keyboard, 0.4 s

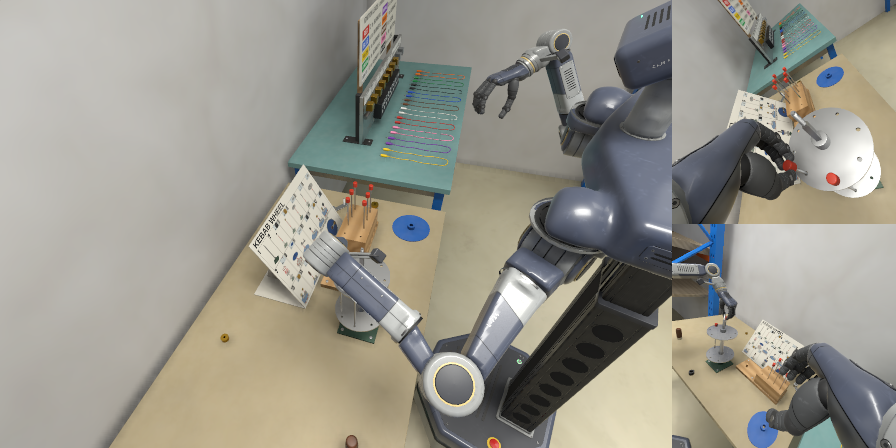R 437 520 970, -23 91 -35, -97 -26 -3, 50, tips 15 14 124, 21 80 125, 4 79 126, -12 80 122, -28 82 109. L -19 720 558, -1 100 3, -6 3 -100, 7, tips 15 -34 124, 23 -58 125, 6 -54 125, -10 -43 56, -22 -42 51. Base. Camera 1753, -3 71 71, 100 4 0

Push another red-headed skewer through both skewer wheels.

R> x1 L> f10 x7
